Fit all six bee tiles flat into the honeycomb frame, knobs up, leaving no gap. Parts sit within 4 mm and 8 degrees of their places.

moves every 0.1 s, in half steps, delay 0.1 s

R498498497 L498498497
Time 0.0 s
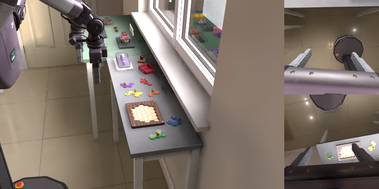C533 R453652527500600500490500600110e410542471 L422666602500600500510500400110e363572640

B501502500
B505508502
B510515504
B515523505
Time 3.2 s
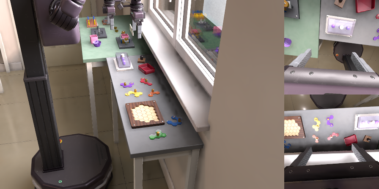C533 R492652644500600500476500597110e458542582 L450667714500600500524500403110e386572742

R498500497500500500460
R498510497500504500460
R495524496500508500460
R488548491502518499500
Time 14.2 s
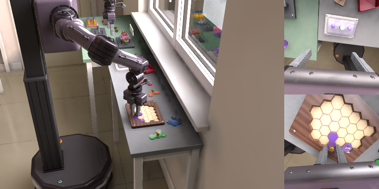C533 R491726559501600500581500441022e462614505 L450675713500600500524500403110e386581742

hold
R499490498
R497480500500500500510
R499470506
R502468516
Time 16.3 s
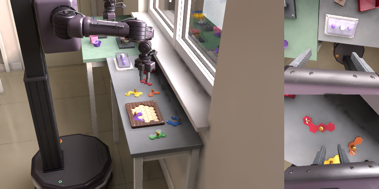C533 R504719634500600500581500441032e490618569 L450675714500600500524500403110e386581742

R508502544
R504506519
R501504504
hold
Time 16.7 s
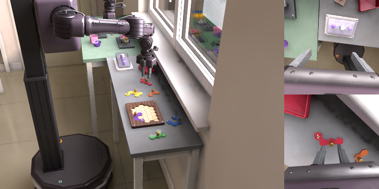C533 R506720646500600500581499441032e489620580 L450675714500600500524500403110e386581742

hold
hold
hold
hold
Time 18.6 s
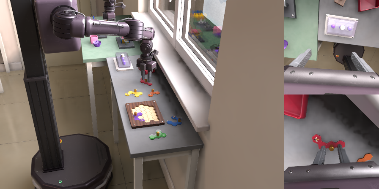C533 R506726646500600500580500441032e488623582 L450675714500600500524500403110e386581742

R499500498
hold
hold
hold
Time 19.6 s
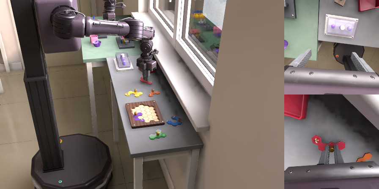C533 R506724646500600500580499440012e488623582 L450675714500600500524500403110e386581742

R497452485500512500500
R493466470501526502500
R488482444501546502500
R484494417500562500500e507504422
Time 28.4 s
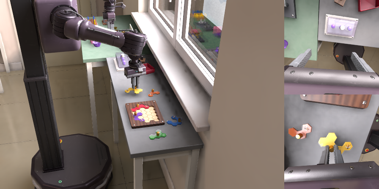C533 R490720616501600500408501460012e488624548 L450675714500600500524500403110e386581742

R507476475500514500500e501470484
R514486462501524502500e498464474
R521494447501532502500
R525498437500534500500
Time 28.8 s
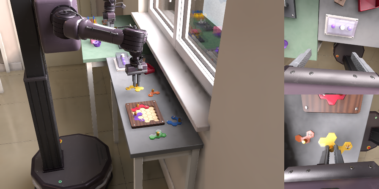C533 R493715611500600500404500472012e488618543 L450675714500600500524500403110e386581742

R526500431500536500500
R528500430500536500500
R529498429500536500500
R529498429500536500500
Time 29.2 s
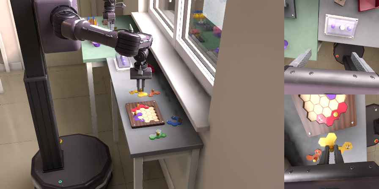C533 R499715597500600500400500499012e483618531 L450675714500600500524500403110e386581742

R529498429500536500500
R529498429499536498500e476494463
R529498429499536498500e476492468
R528500430500536500500e474492465
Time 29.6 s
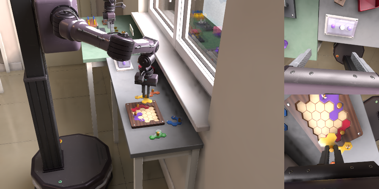C533 R506715582500600500404500526012e476617520 L450675713500600500524500403110e386581742

R528500430500536500500
R526498434500536500500
R523498441500534500500
R519504451500530500500
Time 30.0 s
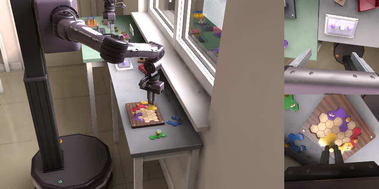C533 R512715567500600500415500552012e471616513 L450675713500600500524500403110e386581742

R516504464500524500500
R509506476500516500500
R504508485499510498500
hold
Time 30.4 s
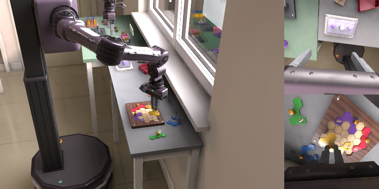C533 R516716558500600500426500567012e468617510 L450675713500600500524500403110e386581742

R497500500500502500500
hold
hold
hold
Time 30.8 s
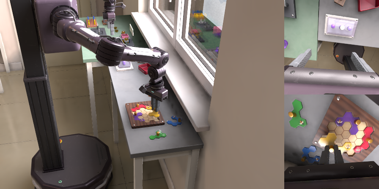C533 R516717557500600500427500569012e468617510 L450675713500600500524500403110e386581742

hold
hold
R498498501
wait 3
R498506501
R498514501
R498520501
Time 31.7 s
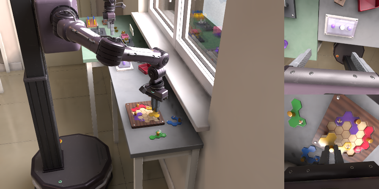C533 R516718558500600500427500569012e468617510 L450675713500600500524500403110e386581742

R498520501
R497516500
R499512498
R499512498
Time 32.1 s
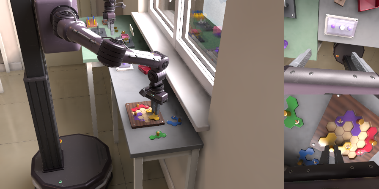C533 R516723558500600500427500569012e469619512 L450675713500600500524500403110e386581742

R497510500
R498508501
R498506501500500500510
hold
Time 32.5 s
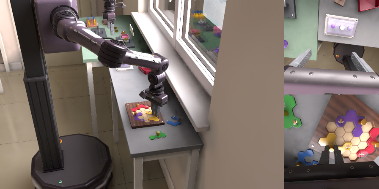C533 R516725558500600500427500569012e469620512 L450675713500600500524500403110e386581742

R499500498
hold
hold
hold
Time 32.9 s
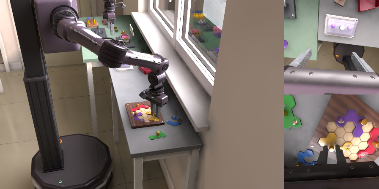C533 R516726558500600500427500569022e470620512 L450675713500600500524500403110e386581742

hold
hold
R497492500503500498500
R497484500505500494500
R502476499512502489500
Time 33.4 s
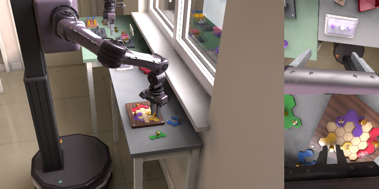C533 R516725558501600501427500569022e469620512 L450675714500600500524500403110e386581742

R506474498517504485510
R512476496517510483500
R520480493517514483500
R530486490516520481500
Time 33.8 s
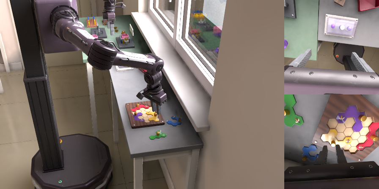C533 R518720557513598512431500573022e461618504 L450675713500600500524500403110e386581742

R539494489516524481500
R547496486516528478500
R554496482516528478500
R553496481513528478500e495496496
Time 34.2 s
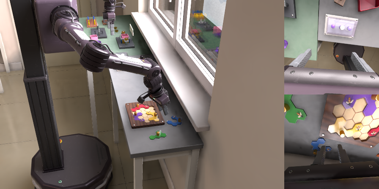C533 R528718554531593519446500584032e455618500 L450675713500600500524500403110e386581742

R553496481511530477500
R551496482507530482500
R544498485506526488500
R539498489502524493500
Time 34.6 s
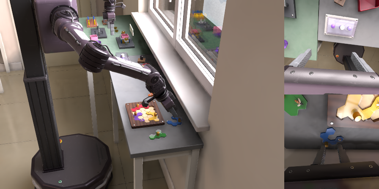C533 R540718550548586517466500594032e454618500 L450675713500600500524500403110e386581742

R529500489500520497500
R518502494499514498500
R508504497500508500500
R503502498500504500500
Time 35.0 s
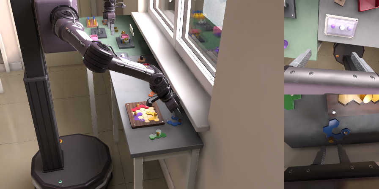C533 R546719549551585511479500598032e457619502 L450675713500600500524500403110e386581742

hold
hold
hold
R497502502
R497506502
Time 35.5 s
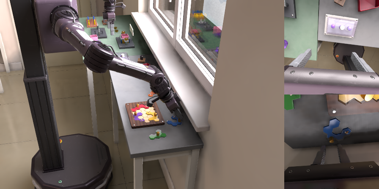C533 R546719548551585511480500598032e458620502 L450675713500600500524500403110e386581742

R498512501
R498518501
R498524501
R497522500500500500468
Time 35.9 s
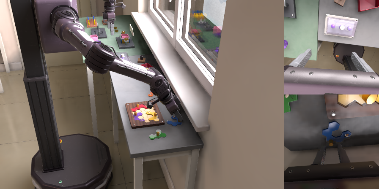C533 R546723549551585511480500598032e459621503 L450675713500600500524500403110e386581742

R498514501
R497508500
hold
hold
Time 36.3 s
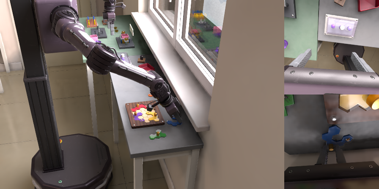C533 R546726549551585511480500598014e460622504 L450675713500600500524500403110e386581742

hold
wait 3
R500490500
R500478500
R497460500
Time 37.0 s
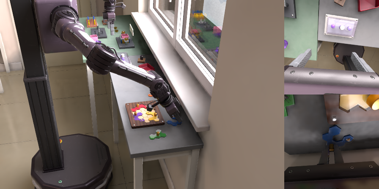C533 R546725549551585511480500598012e460622504 L450675713500600500524500403110e386581742

R494448502500498500500
R483452507500486500500
R469466515500468500500
R445482526500450500500
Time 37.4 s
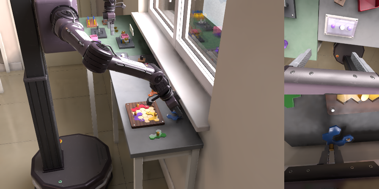C533 R545716549551585513475500597012e456619501 L450675713500600500524500403110e386581742

R423494537500436500500
R408500543500428500500
R402500545500426500500
R399500545500426500500
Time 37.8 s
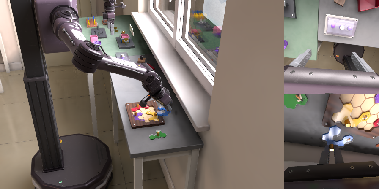C533 R530714556540585534435500576012e448616496 L450675713500600500524500403110e386581742

R402500545500428500500
R411500541500430500500
R425502533500436500500
R449508522501454502500
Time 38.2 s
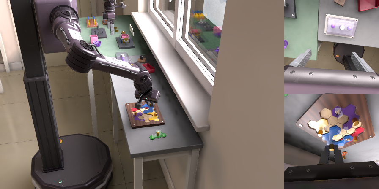C533 R509714566517585550405501531012e444615494 L450675713500600500524500403110e386581742

R474512512501474502500
R490508503500490500500
hold
hold
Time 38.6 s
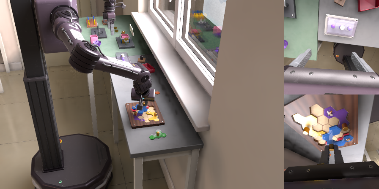C533 R502716569504585553400500508012e446616496 L450675713500600500524500403110e386581742

R498506501
R498514501
R500518500e518500507
R500520500
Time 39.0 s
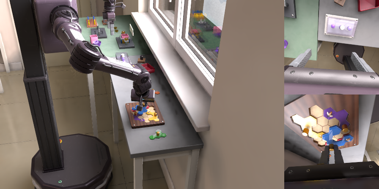C533 R502718569505585553400500508012e447617496 L450675713500600500524500403110e386581742

R500516500
R497514500
R497510500
R497510500
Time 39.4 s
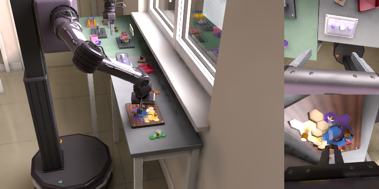C533 R502722569505585553400500508012e449617497 L450675713500600500524500403110e386581742

R497508500
R498506501500498500510
hold
R499500498
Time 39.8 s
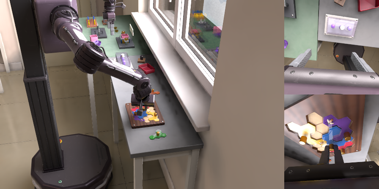C533 R502724569504585553400500508012e450618498 L450675713500600500524500403110e386581742

hold
R497500500
hold
hold
hold
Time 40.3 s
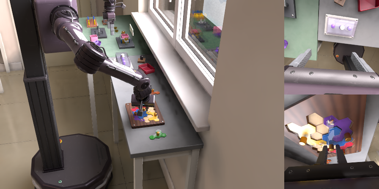C533 R502725569504585553400500508022e451618498 L450675713500600500524500403110e386581742

R498490501496500501500
R499482498490500500510
R501474494483502500500
R502470486477502502500
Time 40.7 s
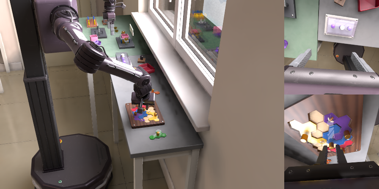C533 R502722569504588548400500508022e450617498 L450675713500600500524500403110e386581742

R511478467472500503500
R517490445470500503500
R524498425470502503500
R528502413471502501500
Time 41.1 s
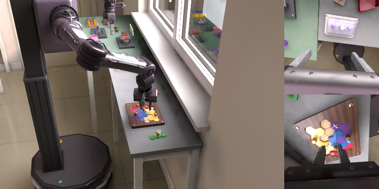C533 R505718560503596528400500509032e452616498 L450675714500600500524500403110e386581742

R528502407471502501500
R528500407472502503500
R528500407475502503500
R528500410480502503500
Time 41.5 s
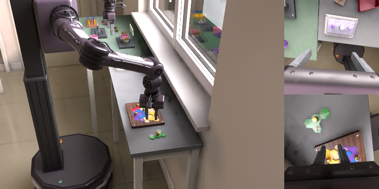C533 R512719539501600508401500510032e454615500 L450675713500600500524500403110e386581742

R525500422488500501500e512494506
R521500437494500499500
R512502459
R503506480
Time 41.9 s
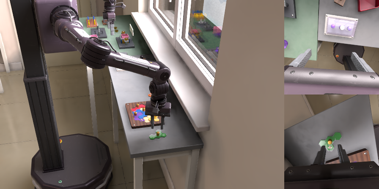C533 R517719523500600500401500511032e456615501 L450675713500600500524500403110e386581742

R500504493
hold
hold
R498500501
R498504501
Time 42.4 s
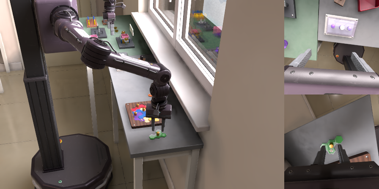C533 R518720522500600500401500511032e456615501 L450675713500600500524500403110e386581742

R498512501
R498520501
R498522501
R498520501500500500468
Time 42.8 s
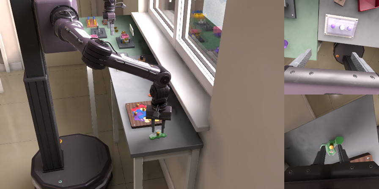C533 R518723522500600500401500511032e457616501 L450675713500600500524500403110e386581742

R498514501
R498508501
hold
hold
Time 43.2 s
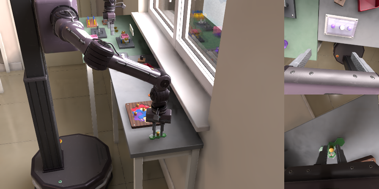C533 R518727522500600500401500511015e458617502 L450675713500600500524500403110e386581742

hold
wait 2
R498492501
R498482501
R497464500
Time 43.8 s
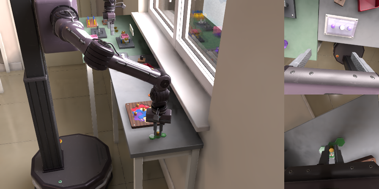C533 R518727522500600500401500511012e458617502 L450675713500600500524500403110e386581742

R497450500500502500500
R496452508500504500500
R494462522500510500500
R489478546500518500500
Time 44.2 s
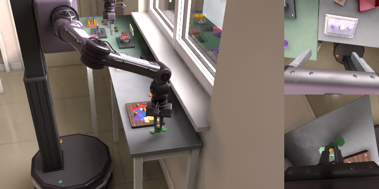C533 R518718523501600500401501512012e455615500 L450675713500600500524500403110e386581742

R485492568500524500500
R479498583500528500500
R479498593501530502500
R477498597501532502500e536500526
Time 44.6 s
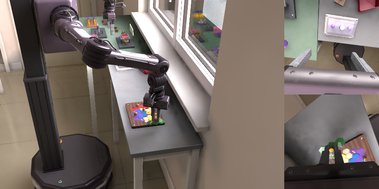C533 R515715536501600500404501529012e457615501 L450675713500600500524500403110e386581742

R477498597500532500500
R478498595502530499500
R476498592503530500500
R478500581500530500500
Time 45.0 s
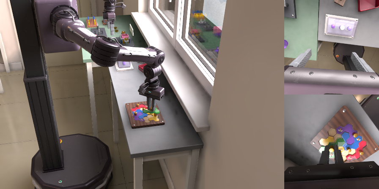C533 R510715558501600500414500551012e465616507 L450675713500600500524500403110e386581742

R484502566500526500500
R489508543500518500500
R494510519500510500500
R498506507
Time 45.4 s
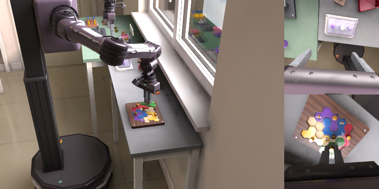C533 R507716572500600500425500566012e471619514 L450675714500600500524500403110e386581742

hold
hold
hold
hold
R499506498
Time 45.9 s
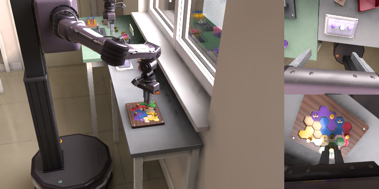C533 R507717573500600500426500567012e472619515 L450675713500600500524500403110e386581742

R499514498
R500520500
R500520500
R499516498
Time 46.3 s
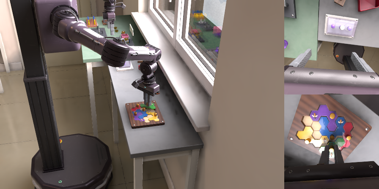C533 R507721573500600500426500567012e472620515 L450675713500600500524500403110e386581742

R497514500
R497512500e507502510
R497510500e507500510
R500506500
